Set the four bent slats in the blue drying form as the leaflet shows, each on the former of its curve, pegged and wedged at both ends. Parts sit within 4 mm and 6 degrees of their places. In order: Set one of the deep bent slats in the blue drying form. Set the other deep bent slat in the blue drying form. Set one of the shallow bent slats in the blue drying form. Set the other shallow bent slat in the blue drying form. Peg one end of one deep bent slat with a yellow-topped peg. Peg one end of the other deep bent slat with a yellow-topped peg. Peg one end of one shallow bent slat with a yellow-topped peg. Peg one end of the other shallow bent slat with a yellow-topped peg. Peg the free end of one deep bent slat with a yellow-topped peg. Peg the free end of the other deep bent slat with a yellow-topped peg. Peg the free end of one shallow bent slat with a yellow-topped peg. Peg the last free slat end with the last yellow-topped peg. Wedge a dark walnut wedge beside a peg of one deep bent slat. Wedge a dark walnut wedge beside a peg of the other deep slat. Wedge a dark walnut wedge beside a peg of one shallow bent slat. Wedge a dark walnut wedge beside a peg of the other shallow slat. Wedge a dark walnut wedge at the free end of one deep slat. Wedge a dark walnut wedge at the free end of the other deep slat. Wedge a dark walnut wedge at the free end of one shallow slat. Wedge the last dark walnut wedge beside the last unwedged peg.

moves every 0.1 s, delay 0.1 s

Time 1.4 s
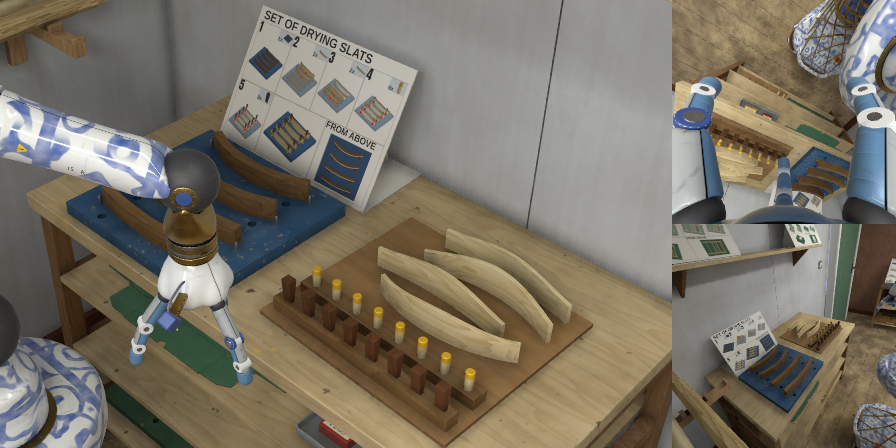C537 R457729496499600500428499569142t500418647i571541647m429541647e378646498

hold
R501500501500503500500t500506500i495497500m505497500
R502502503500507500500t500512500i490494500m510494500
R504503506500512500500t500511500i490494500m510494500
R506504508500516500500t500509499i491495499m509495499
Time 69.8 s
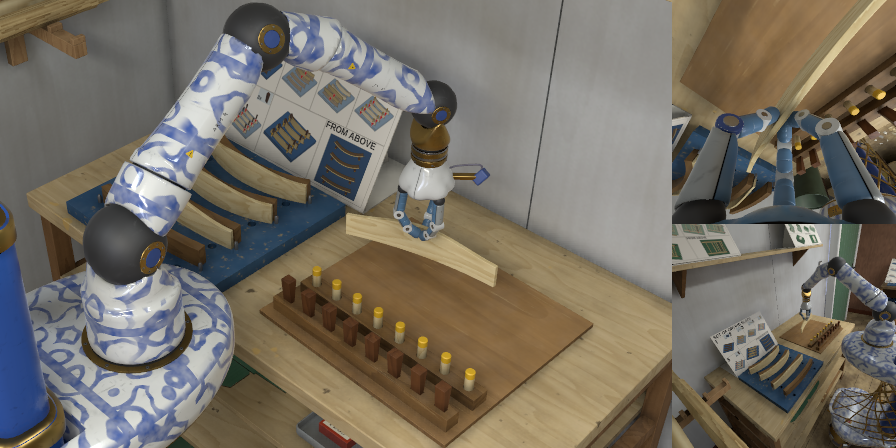C537 R538767607500600500452500412004t500486646i505505645m492505645e473664583

R470500507500480500500
R470499508500480500500e488486494
R470499508500481500500
R470499507500481500500
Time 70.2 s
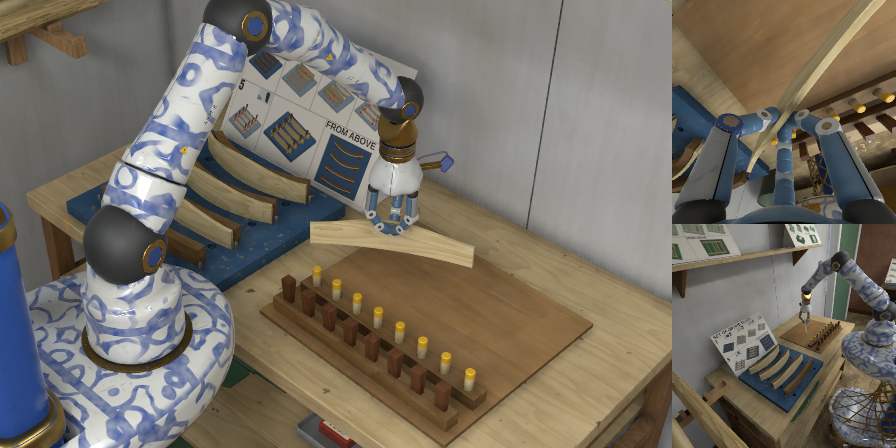C537 R526767610501600500479501402004t500486646i505505645m492505645e466658582

R470499507500480500500
R470499508500480501500
R471499507499481501500
R470500508500481500500
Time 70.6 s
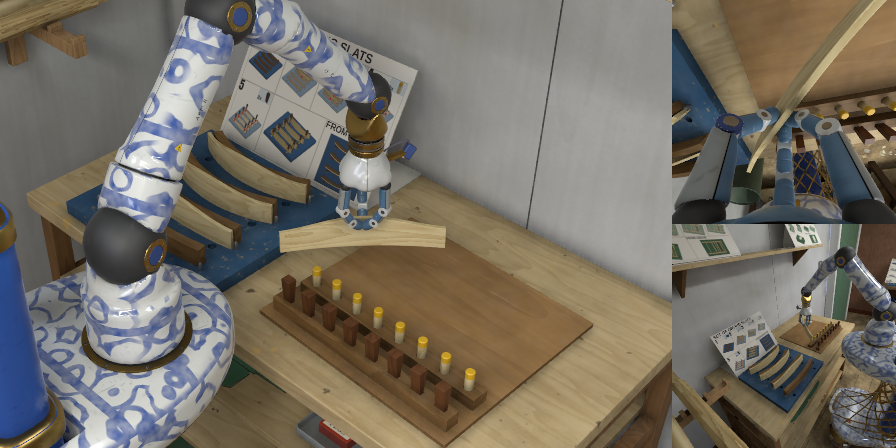C537 R513767614500600500508500400004t500486646i505505645m492505645e461653580

R470500507500481500500
R470499507500481500500
R471499507500481500500
R470499508500481501500
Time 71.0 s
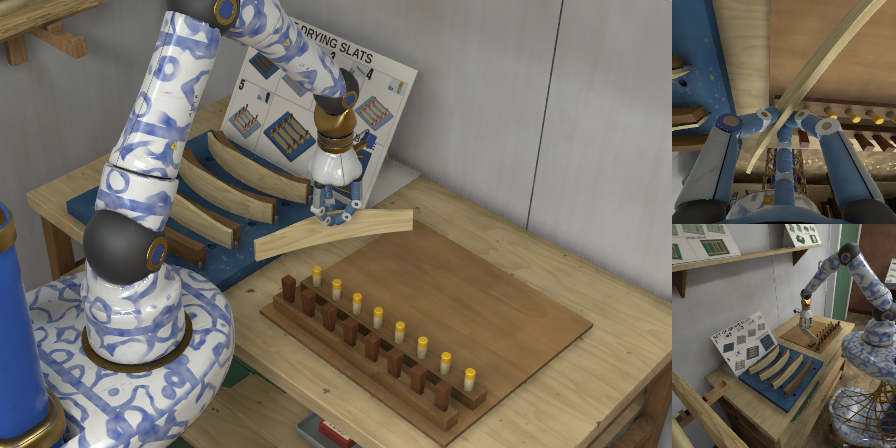C537 R500767617501600500535500406004t500486646i505505645m492505645e455650578

R470499507500481501500
R470500507500480500500
R470500507500480500500
R470499508500481500500
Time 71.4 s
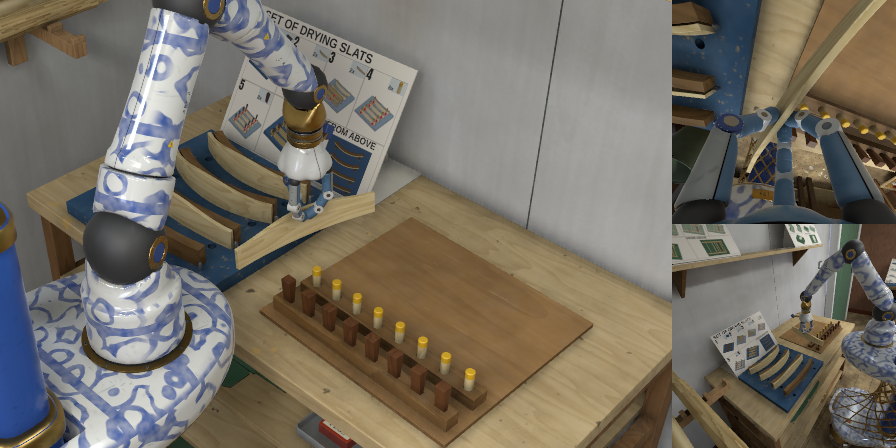C537 R488767620500600500561500420004t500486646i505505645m492505645e450647577

R470499508500481500500
R470499507500481501500
R470500507500481501500
R470500507500481501500
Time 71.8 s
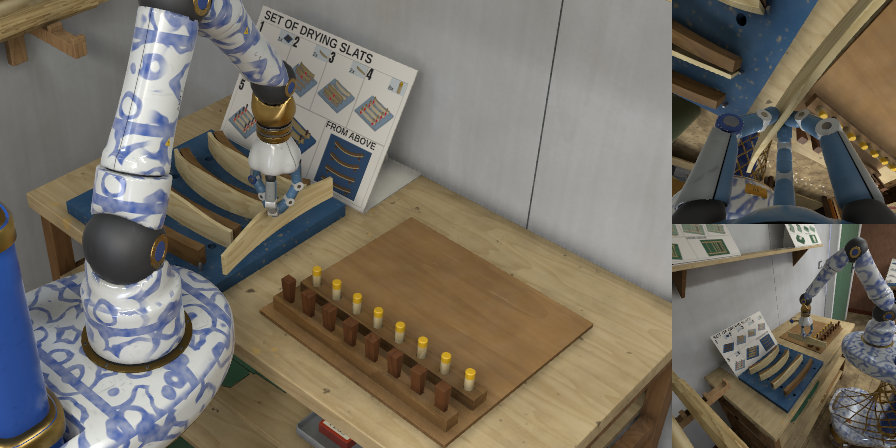C537 R476767623500600500578500438004t500486646i505505645m492505645e446645576

R470499508500481500500
R470499508500480500500
R470499507500480500500
R470500507500481501500
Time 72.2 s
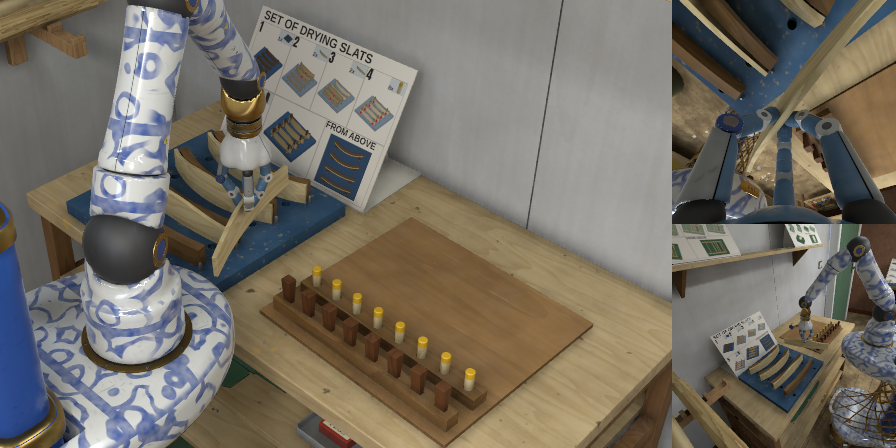C537 R462767627500600500594500466004t500486646i505505645m492505645e442644576

R470500507500481501500
R470500507500481500500
R470499507500481500500
R470499507500481501500
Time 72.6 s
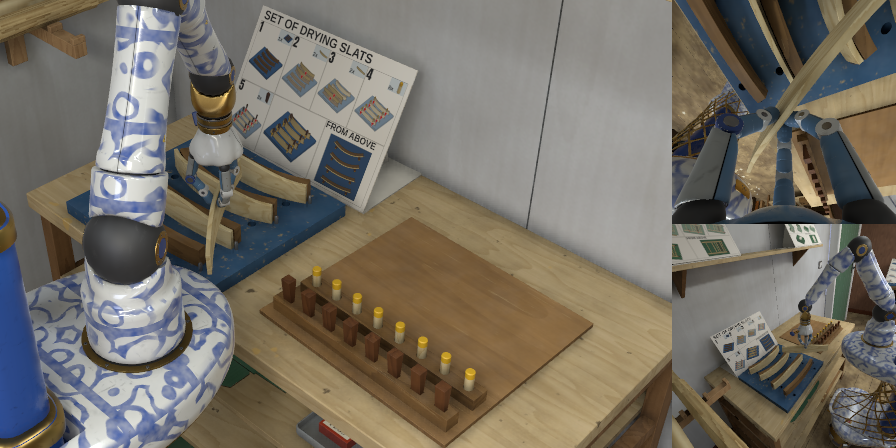C537 R450767630500600500600500494004t500486646i505505645m492505645e439644577

R470499507500480501500
R470500507500480500500
R471500507500481500500
R470499508500481501500
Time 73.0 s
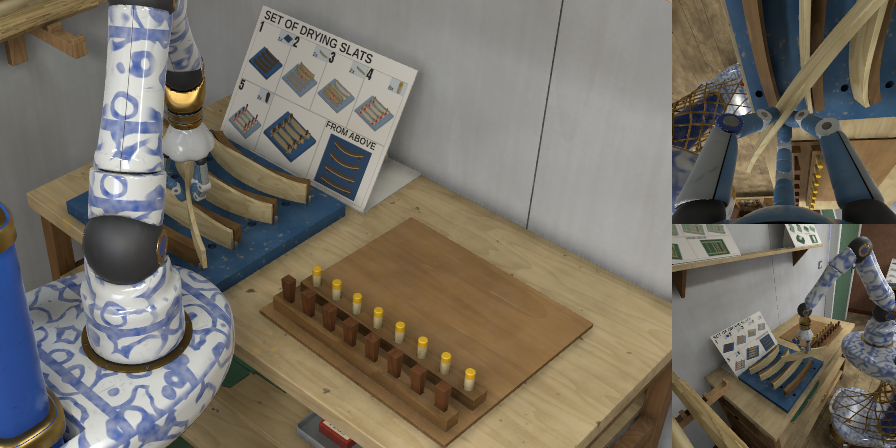C537 R439767633500600499598500519004t500486646i505505645m492505645e435645578

R471499508500481501500
R470500507500481500500
R470500507500481500500
R470500507500481500500
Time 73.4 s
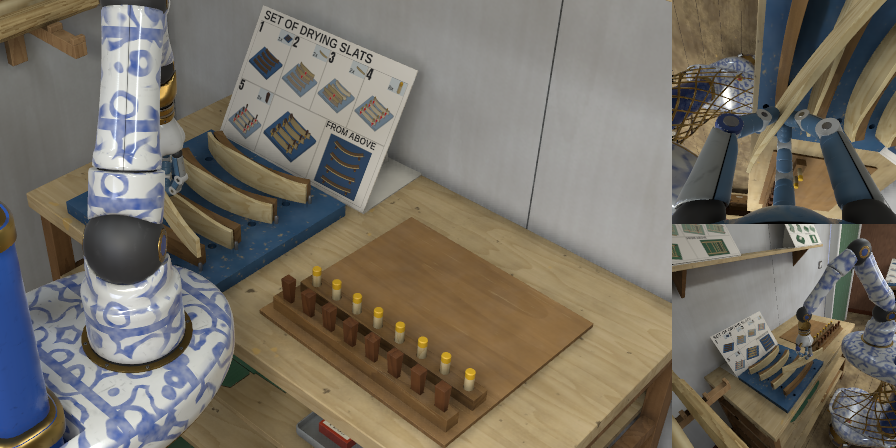C537 R424767637500600498587501549004t500486646i505505645m492505645e432646581

R471503507500481500500
R473508506500482500500
R481513505500488501500
R491516502500494501500
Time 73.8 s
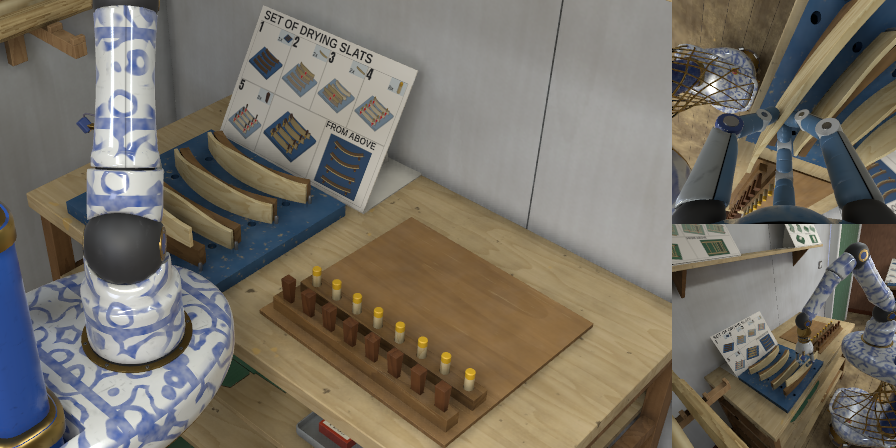C537 R413770640501600498571501570004t500486646i505505645m492505645e428649585

R498511501
hold
hold
R500499499
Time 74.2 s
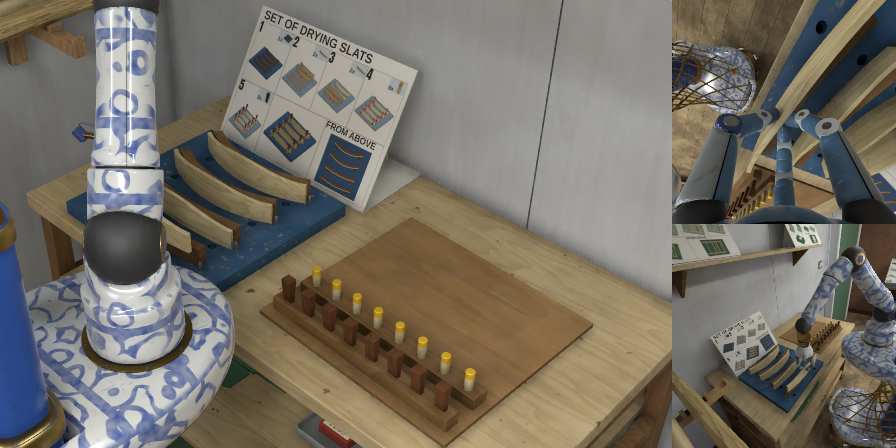C537 R412773640500600498569501572004t500486646i505505645m492505645e428652588

hold
hold
hold
R501508502t500507497i494494496m505497497
R502517503499499500500t500506498i496495497m503498498
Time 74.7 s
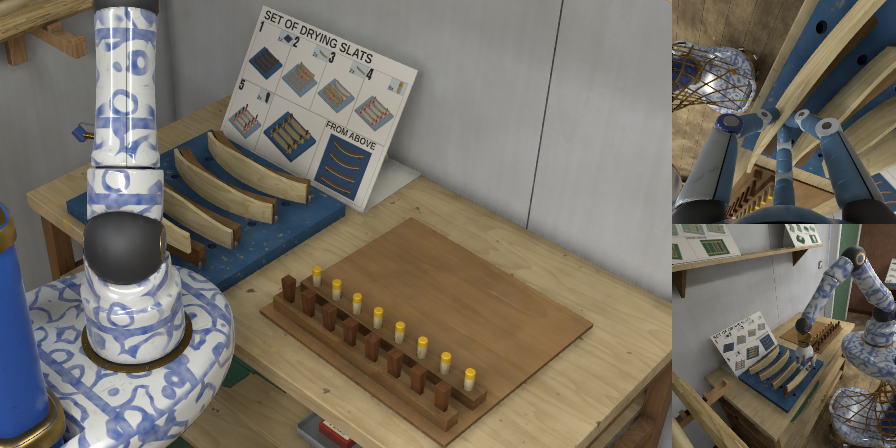C537 R412773640500600498569501572004t500486646i505505645m492505645e428652588

R503523504498498500500t500505498i497496498m502498499
R503524504498498500500t500504498i498496498m501499499e504518517
R503520503
R502514502i499497499m501499500
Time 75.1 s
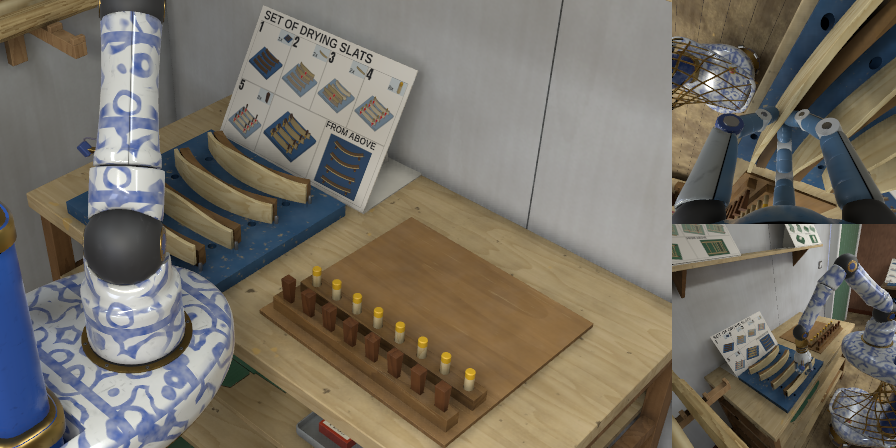C537 R413782642500600496567503574006t500485647i505505646m492506645e428658594

R501507500t500502499i501499499m499500500
R500502500t500499499i507502500m495502501
Rt500496500i511504501m493503501
Ri511504501m492503501
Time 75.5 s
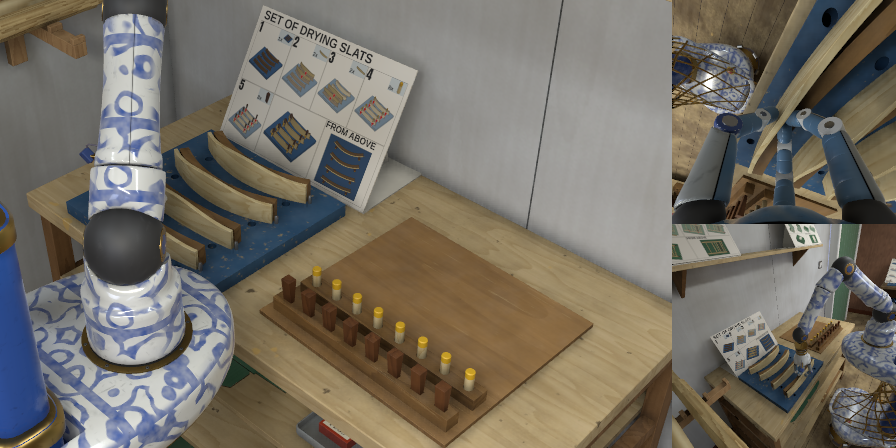C537 R413786642500600496567503574008t500484646i506506645m490507645e429660596

Ri509503501m495502501
Ri507503501
hold
Ri504502501
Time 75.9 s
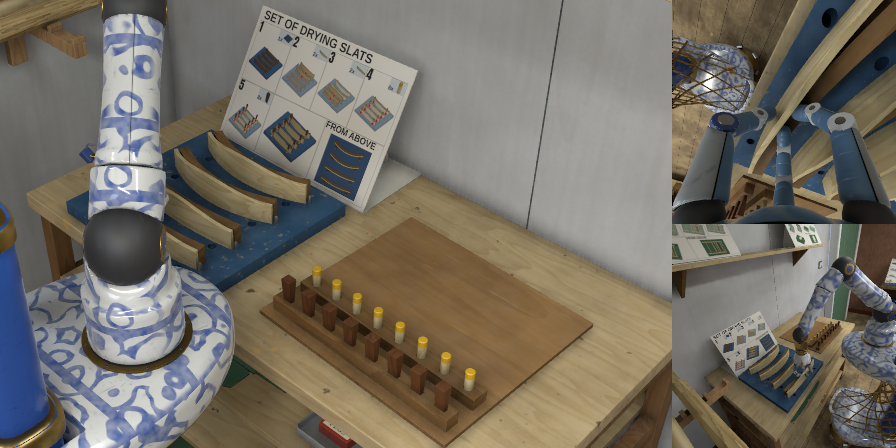C537 R413786642500600496567503574022t500481646i517510646m484509646e428660596

hold
Ri502501502
hold
R500500499501500500500
R501500499502500500500
R501499499503501500500i501500501
R501499499503501500500
